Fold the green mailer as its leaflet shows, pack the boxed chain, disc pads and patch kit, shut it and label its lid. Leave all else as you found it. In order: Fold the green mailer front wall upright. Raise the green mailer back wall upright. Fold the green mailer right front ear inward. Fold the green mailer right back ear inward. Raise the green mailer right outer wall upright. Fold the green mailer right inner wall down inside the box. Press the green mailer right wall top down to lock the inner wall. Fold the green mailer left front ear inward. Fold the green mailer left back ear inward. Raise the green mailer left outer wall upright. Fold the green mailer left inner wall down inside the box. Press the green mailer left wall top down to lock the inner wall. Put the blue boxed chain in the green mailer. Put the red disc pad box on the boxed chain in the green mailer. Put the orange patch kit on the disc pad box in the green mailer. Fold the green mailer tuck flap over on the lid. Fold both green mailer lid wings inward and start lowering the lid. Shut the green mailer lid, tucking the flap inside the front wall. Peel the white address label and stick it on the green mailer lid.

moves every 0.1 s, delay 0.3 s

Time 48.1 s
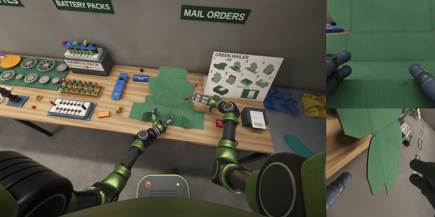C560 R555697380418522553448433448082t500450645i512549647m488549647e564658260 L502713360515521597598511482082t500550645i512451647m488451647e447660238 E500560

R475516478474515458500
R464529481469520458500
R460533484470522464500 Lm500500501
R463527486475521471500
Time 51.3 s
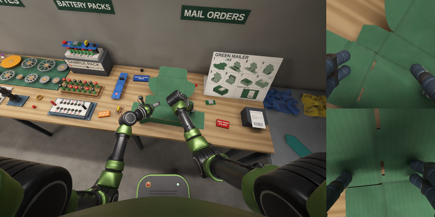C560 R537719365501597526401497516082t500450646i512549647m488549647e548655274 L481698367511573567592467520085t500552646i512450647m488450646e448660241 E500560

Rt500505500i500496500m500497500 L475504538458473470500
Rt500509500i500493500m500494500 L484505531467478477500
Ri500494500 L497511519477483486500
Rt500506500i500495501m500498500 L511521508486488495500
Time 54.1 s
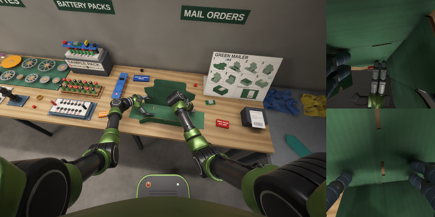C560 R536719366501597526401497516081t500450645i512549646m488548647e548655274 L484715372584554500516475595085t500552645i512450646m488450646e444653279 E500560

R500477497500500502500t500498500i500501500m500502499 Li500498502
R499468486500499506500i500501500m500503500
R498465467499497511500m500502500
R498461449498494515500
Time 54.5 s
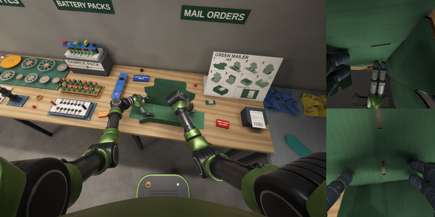C560 R537717365501597526401497516081t500450646i512549647m488548647e548655273 L484714372584554499516476596085t500551645i512449646m488450646e444653278 E500560

R499457438496490517500 Lt500499500i500501502
R501457432494486517500
R499468433495486516500
R495484437497490514500
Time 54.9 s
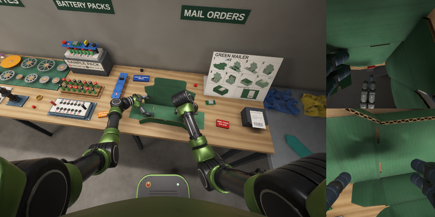C560 R536704352487596524402483512085t500448645i512550647m488550647e552658263 L484714372584554499516477596085t500551645i512449646m488450646e444653278 E500560

R488505447501492516500
R481523462504490520500
R480534479506487522500
R483537494506484522500
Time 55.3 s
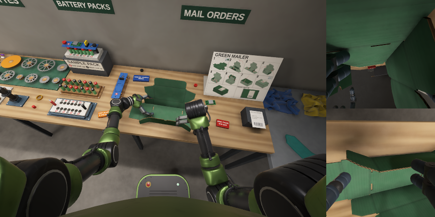C560 R534694329466592516406465499085t500448645i512550647m488550647e559660243 L484715372584554499517477596085t500552645i512449647m488450646e444653278 E500560

R494529509505486516500 Li500500501
R508516522
R519505531 Lt500499501
R525502534
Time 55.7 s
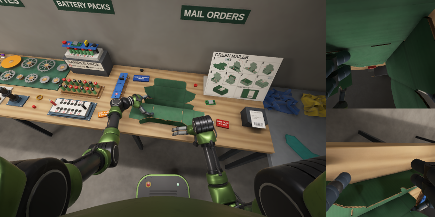C560 R528705321440579514420443481085t500448645i512550647m488550647e562659227 L484715372584554499517476596085t500552645i512450647m488450646e444653279 E500560

R519501538500501499500
R507501543 Lt500498500i500500501
R490500544
R474498539
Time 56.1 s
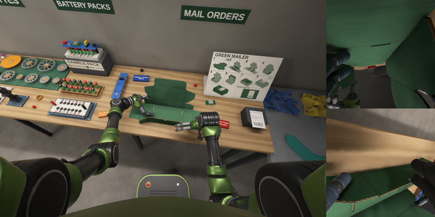C560 R534707331436576512424440477085t500448645i512550647m488550647e559660233 L484715372584554499516477596086t500552646i512449647m488450646e444653278 E500560

R462496525
R456494508
R457496493
R463499483t500501501
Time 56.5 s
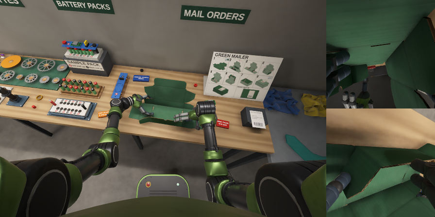C560 R529707346437577513423440477085t500448645i512550647m488550647e558660248 L484715372584554499516477596085t500551646i512449647m488450646e444653278 E500560

R477501485
R494501495t500502501
R512500507 Li500501501
R528501515499500501500t500502500
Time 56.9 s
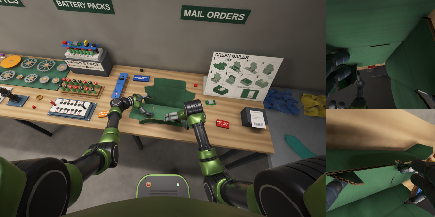C560 R515705343437577513423441477086t500447646i512550647m488550647e557660250 L484715372584554499516477596085t500552646i512449646m488450646e444653278 E500560

R540502513
R546504503500500500500
R549503503505493498500t500499500
R552499514513482495500
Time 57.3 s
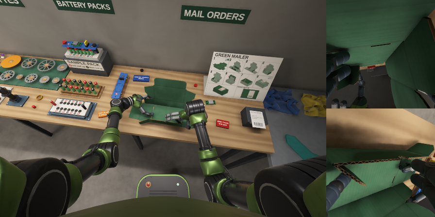C560 R520706345437576513423440477084t500449646i512550647m488550647e558660250 L484715372584554499516477596085t500552646i512449646m488450646e444653278 E500560

R553496529518474493500
R552496535519473493500
R542499540515480494500
R528502545 Li500501502
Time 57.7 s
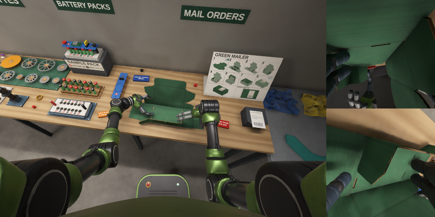C560 R538706349437577511426445462084t500449646i512550647m488550647e559660250 L484715372584554499516476596085t500552646i512449646m488450646e444653278 E500560

R507502543
R487501533500500500500
R475500515499501500500 Lt500499499
R473500498
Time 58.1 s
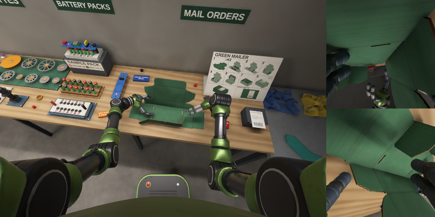C560 R551706364439579510434457438084t500449646i512550647m488550647e561659260 L484715372584554499516477596085t500552646i512449646m488450646e444653278 E500560

R476502480
R481503465
R477503460 Li500502501
R466502463
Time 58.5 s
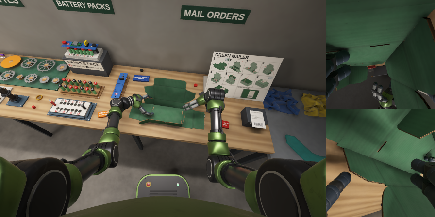C560 R544706368439579510434456439084t500449646i512550647m488550647e561657267 L484715372584554499516477596085t500552645i512449647m488450646e444653278 E500560

R456501478t500501499 Lt500499501
R453500497
R457500515
R466501526t500502500
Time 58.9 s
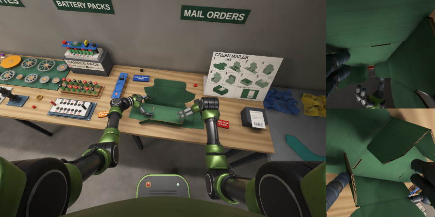C560 R534706355440579510433457439086t500447646i512550647m488550647e559660254 L484715372584554499517477596085t500551645i512450646m488450646e444653278 E500560

R479501523t500502500
R493500510
R508500493
R522500480501499500500t500501501 L501510497
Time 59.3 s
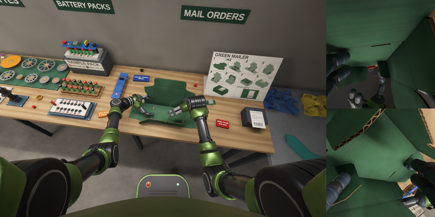C560 R520707359439579510434457439085t500448645i512550647m488550647e557659257 L484715372584554499516477596086t500552645i512449646m488450646e444653278 E500560

R534500478
R543500485500500500500t500500501 Lt500498501i500502502
R551497489496511504500t500499500
R555492485489530510500
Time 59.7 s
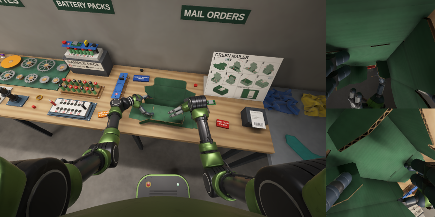C560 R524706357439579510434457439083t500450645i512550647m488550647e557659257 L484715372584554499516477596086t500552645i512449646m488450646e444653278 E500560

R560491483487546515500 Lt500497500
R565498485488552516500 Lt500499500i500501501m500502501
R563506491492548513500 Lt500497500i500504501m500504501
R555510496496540509500 Lt500493500i500506500m500507500
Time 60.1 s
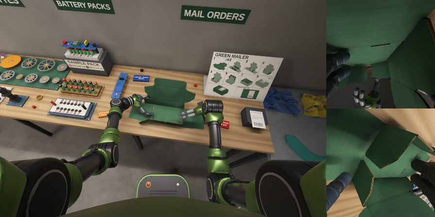C560 R542704352436575518426448457084t500449646i512550647m488550647e559660250 L484715372584554499516477596085t500552646i512449647m488450646e444653278 E500560

R538510499498527505500
R520506501499515502500 Lm500504500
R507503501 Li500506501m500503500
Lt500497500m500501500
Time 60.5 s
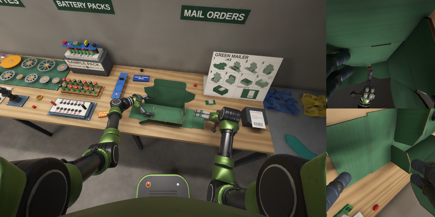C560 R563706349443568546425434505084t500449646i512550647m488550647e558660243 L484715372584554499516476596081t500550646i512450646m488454647e444653278 E500560

Lt500498500i500505501
Lt500499500m500499500
Li500504501
Lt500499500m500498500
R498501502 Lt500499500
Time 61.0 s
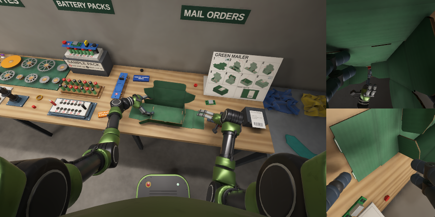C560 R567707349446568550427433512084t500449646i512550647m488550647e558660242 L484715372584554499516476596078t500549646i512450645m488457647e444653278 E500560

R498501503
Lt500499500
hold
Lt500499500
hold
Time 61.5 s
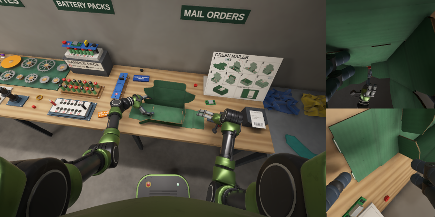C560 R566707350446568550427433512084t500449646i512550647m488550647e558660242 L484715372584554499516476596080t500549646i512450645m488456647e444653278 E500560

hold
R500506501 Li500503501
R500514501
R498518501
R494515501
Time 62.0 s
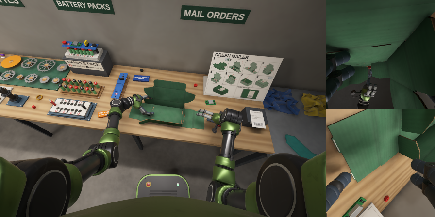C560 R566707350446568550427433512084t500449646i512550647m488550647e558660242 L484715372584554499516476596080t500550645i512450645m488456647e444653278 E500560

R490509502
R487504502 Lt500499500
R483503503t500497500
R482503503
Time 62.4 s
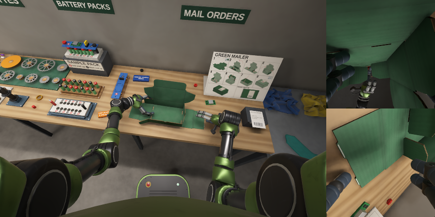C560 R566712350446568550427433512083t500450646i512550647m488550647e558660242 L484715372584554499516476596080t500550645i512450645m488456647e444653278 E500560

R485503502t500497500
R490503501499499502500
R493503501t500503501
R494502501t500505502
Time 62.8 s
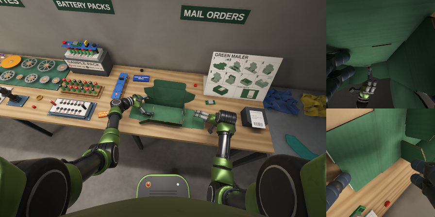C560 R562711351448569551426434512086t500447645i512550647m488550647e558660242 L484715372584554499516476596081t500551645i512450645m488456647e444653278 E500560

R494501500t500506502
R495501500t500508502
R495500500t500510501
R495500501t500512501
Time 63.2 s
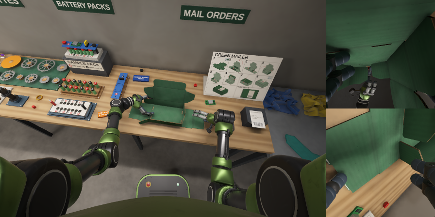C560 R560711351448569550425435512091t500442645i512550647m488550647e558660242 L484715372584554499516476596081t500551645i512450645m488456647e444653278 E500560

R495498501t500514501
R495497501t500515501
R495496501t500516501
R495496501t500517501
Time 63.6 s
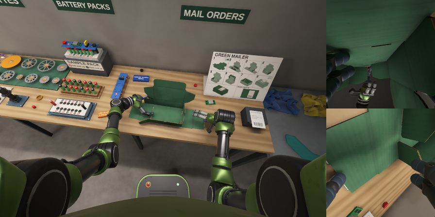C560 R560710351448569550425435512092t500441645i512550647m488550647e558660241 L484715372584554499516476596081t500551645i512450645m488456647e443653278 E500560

R493494501t500518501
R492490502t500519501
R491488502t500520501
R491488502t500520501
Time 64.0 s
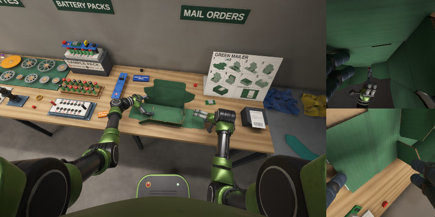C560 R560709351448569550425435512090t500443645i512550647m488550647e558660242 L484715372584554499517476596081t500551645i512450645m488456647e443653278 E500560

R488486502t500520501
R482482503t500519500
R473480505
R465482506
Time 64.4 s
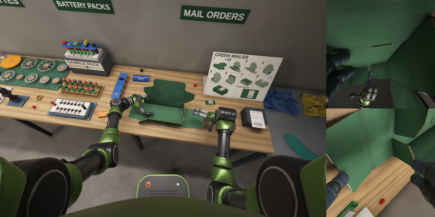C560 R560705351448570550425435512087t500446645i512550647m488550647e558660242 L484715372584554499517476596081t500551645i512450645m488456647e443653278 E500560

R472489505t500509501
R490495503t500502501
R513503499501500505500t500497501
R531510495501500507500t500494501
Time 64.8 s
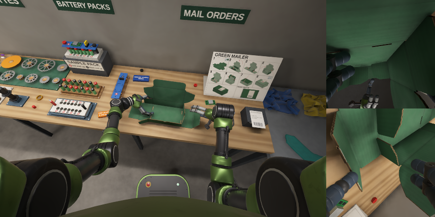C560 R553698352448569550425435512072t500461645i512550647m488550647e558660243 L484715372584554499517476596081t500551645i512450645m488456647e443653278 E500560

R538517491502500508500t500492500
R535522488502500508500t500491500
R525527484501500507500t500492499
R514530481501500506500t500494499
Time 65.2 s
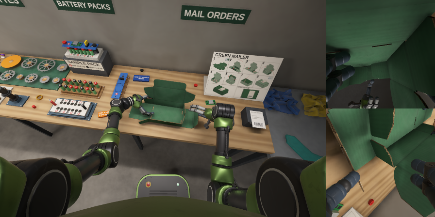C560 R555698352444566550428431512073t500460646i512550647m488550647e559660242 L484715372584554499517476596081t500551645i512450645m488456647e444653278 E500560

R497525481501500505500
R479514484501500505500
R470504489501500505500t500499500
R473500494500500504500
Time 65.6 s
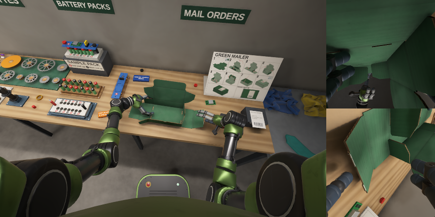C560 R565706346438560551435424510083t500450646i512550647m488550647e557660240 L484715372584554499517476596081t500551645i512450645m488456647e444653278 E500560

R479500510500500503500
R483500528500500502500
R484501543500500502500
R484501549
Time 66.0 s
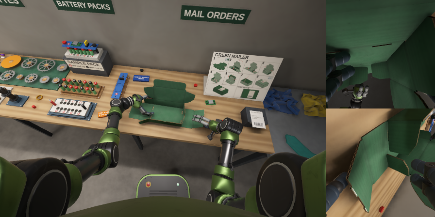C560 R557709342435555552440421509085t500449645i512550647m488550647e555660234 L484715372584554499517476596081t500551645i512450645m488456647e444653278 E500560

R486500542500500502500
R489498529501501503500t500501500
R489489512502500513500
R487477498504499526500t500502500
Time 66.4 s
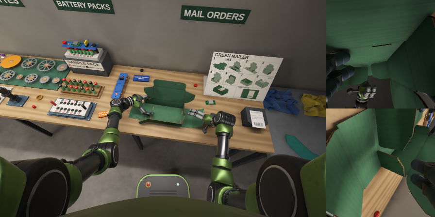C560 R551710354433554551442419509086t500448645i512550647m488550647e559660243 L484715372584554499517476596081t500551645i512450645m488456647e444653278 E500560

R484470486506497538500
R481470478507495544500t500503501
R483478477506494540500t500504501
R487489481505495531500t500505501
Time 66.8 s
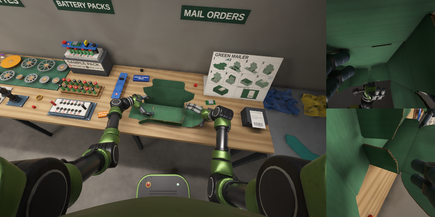C560 R546706360426543552454411508087t500447645i512550647m488550647e560660249 L484715372584554499516476596081t500551645i512450645m488456647e444653278 E500560

R493505486503498519500t500503500
R497521490t500504500i500497500m500497500
R499524493500500504500t500501500i500501500m500500499
Rt500499500i500501500
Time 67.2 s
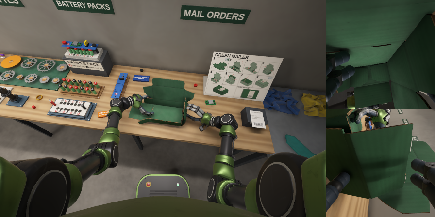C560 R540697353413500549500400500086t500447646i512550647m488550647e560660247 L484715372584554499517477596082t500551645i512450645m488456647e444653278 E500560

Rm500501500
Rt500497500
hold
Rt500499500i500497500m500497500
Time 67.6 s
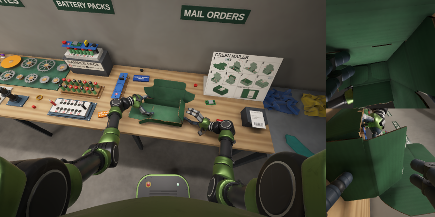C560 R540703350413492549509400499082t500451646i512550647m488550646e560660247 L484715372584554499517476596082t500551645i512450645m488456647e444653278 E500560

Rt500513500i500491500m500491500
Rt500521500i500491500
hold
R499500501
Rt500508499
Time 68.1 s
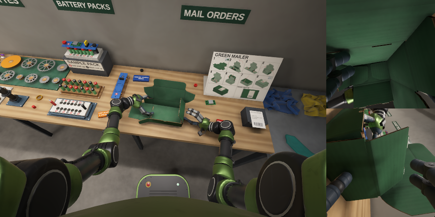C560 R540703350413492548509400499079t500451646i512547647m488547646e560660247 L484715372584554499517476596082t500551645i512450645m488456647e444653278 E500560

Rt500509499
Rt500510498
Rt500510498
Rt500510497
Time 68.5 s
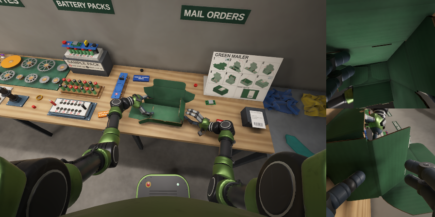C560 R540703350413492548509400499054t500470646i512542647m488542647e560660247 L484715372584554499517476596081t500551645i512450645m488456647e444653278 E500560

Rt500509497
Rt500507498
hold
hold
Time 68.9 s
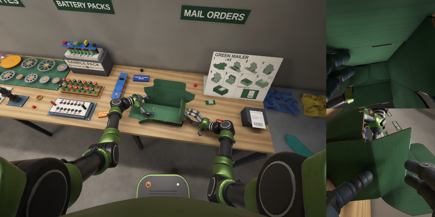C560 R540703350413492548509400499043t500482643i512542647m488542647e560660248 L484715372584554499517476596081t500551645i512450645m488456647e444653278 E500560

R496502502499500490500
R492504503496500478500
R487505504494500464500
R486505504492500454500
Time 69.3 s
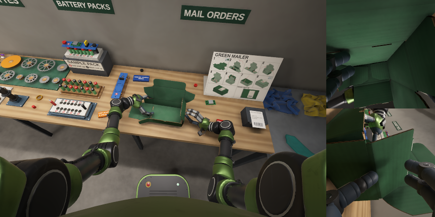C560 R540703350413492548509400499036t500488641i512542647m488542647e560660248 L484715372584554499517476596081t500551645i512450645m488456647e444653278 E500560

R488501504491500448500
R489499503491500446500
R490500504491500447500i500498500
R491502504492500449500i500497500
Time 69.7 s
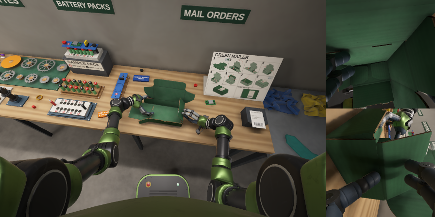C560 R536706351416528547471404505033t500492640i512542647m488541647e558660242 L484715372584554499517476596081t500551645i512450645m488456647e444653278 E500560

R493504504494500458500i500496500
R495507502495501470500
R497516501497501483500
R498523500
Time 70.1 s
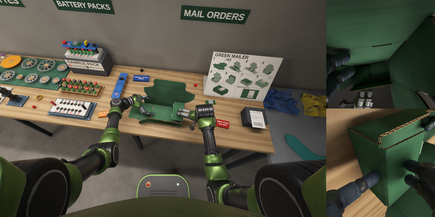C560 R534707351452577542419443513035t500489641i512542647m488541647e559660246 L484715372584554499517476596081t500551645i512450645m488456647e444653278 E500560

R499521499
hold
R500506500
hold
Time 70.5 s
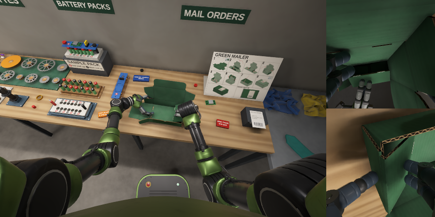C560 R534711352475588540407467515035t500488641i512540646m488541647e557660250 L484715372584554499517476596081t500551645i512450645m488456647e444653278 E500560

hold
hold
Rt500494506i500491500m500491500
Rt500495507i500484501m500486502
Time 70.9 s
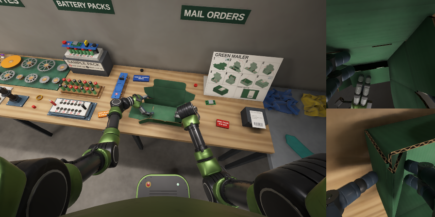C560 R534713352476589539407468515035t500488641i512540646m488541647e557660250 L484715372584554499517476596081t500551645i512450645m488456647e444653278 E500560

Rm500478496
Rt500498502m500478495
Rt500500499m500478494
Rt500501497m500479493
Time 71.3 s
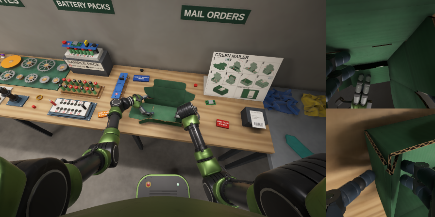C560 R534714351475589539407467515032t500483647i512533647m488532648e557660250 L484715372584554499517476596081t500551645i512450645m488456647e444653278 E500560

Rt500504495i500495499m500479492
Rt500505494i500493499m500479492
Rt500507494i500491499
Rt500507496i500490499
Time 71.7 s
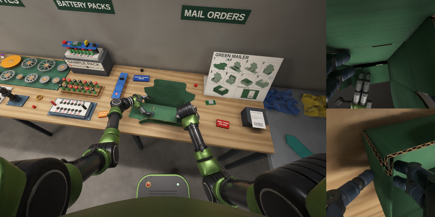C560 R533714352475589539407467515025t500482646i512526648m488522646e557660251 L485715372584554499517476596081t500551645i512450645m488456647e444653278 E500560

hold
hold
hold
hold
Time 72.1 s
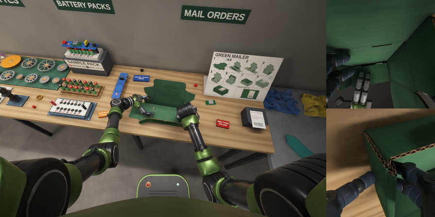C560 R533714352476589539407468515014t500486642i512518647m488517644e557660251 L484715372584554499517476596081t500551645i512450645m488456647e444653278 E500560

L500500500500500500500
hold
hold
Rt500497505i500497499
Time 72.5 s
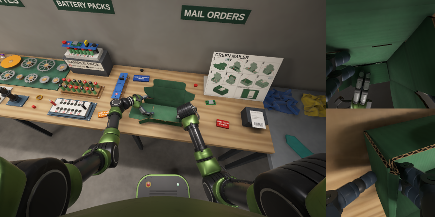C560 R534714351476589539407468515012t500486642i512516647m488516644e557660251 L484715372584554499516477596081t500551645i512451645m488456647e444653278 E500560

Rt500500506i500494499
Rt500503504i500492498m500486493 L500499498500500500500
Rt500503504i500492499m500485493
Rt500505501i500492498m500484492
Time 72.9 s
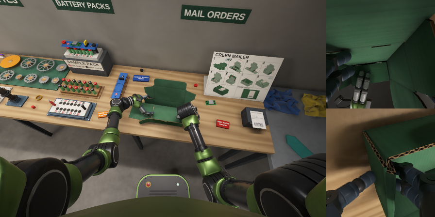C560 R534714351476589539407468515013t500484644i512515647m488514644e557660249 L484715371584554498516478596080t500550645i512452646m488456647e444653276 E500560

Rt500507498m500484492 Li500501500
Lt500501500i500498500m500495500
Rt500517494i500496499m500504503 Li500497500m500494500
Rt500523491i500492497m500500501 Lt500502500
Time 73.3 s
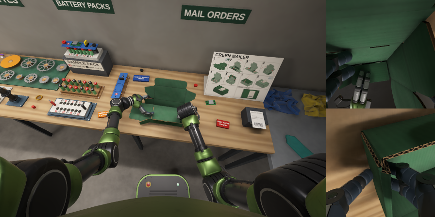C560 R534714351476589539407468515012t500482650i512511647m488512643e557660249 L484715371584554498516478596079t500550645i512453646m488456647e444653277 E500560

Rt500528488i500487494m500494499 Lt500503500i500497500m500496500
Rt500522490i500483493m500488496 Li500497500m500497500
Rt500519491i500482492m500486495
Li500497500
